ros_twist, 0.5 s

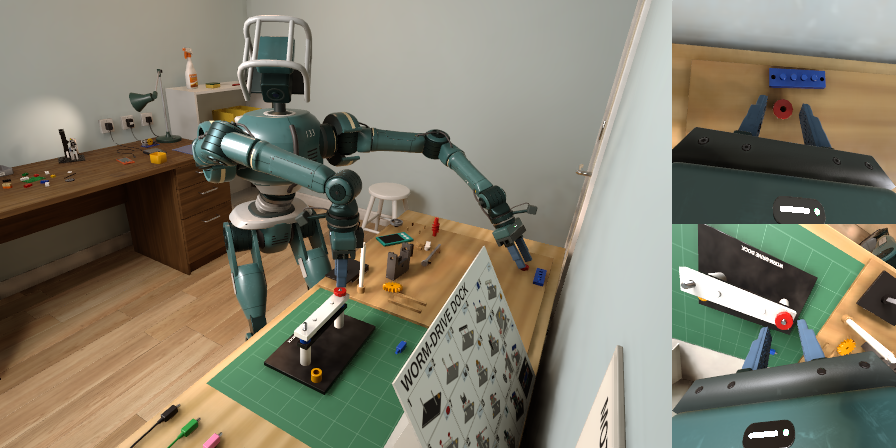R 587 -82 149, 1 0 -100, -92 40 -1, 38. L 602 537 38, 58 21 -79, 34 -94 0, 46. Base. Camera 1255 -468 637, -79 44 -42, 47 88 3

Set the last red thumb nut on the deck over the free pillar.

right_twist: {linear: {x: 0.000, y: 0.000, z: 0.000}, angular: {x: 0.00, y: 0.00, z: 0.00}}
right_gripper: {position: 0.038}
left_twist: {linear: {x: 0.005, y: 0.002, z: -0.022}, angular: {x: -0.01, y: -0.01, z: 0.00}}
left_gripper: {position: 0.046}
cmd_vel: {linear: {x: 0.000, y: 0.000}, angular: {z: 0.000}}
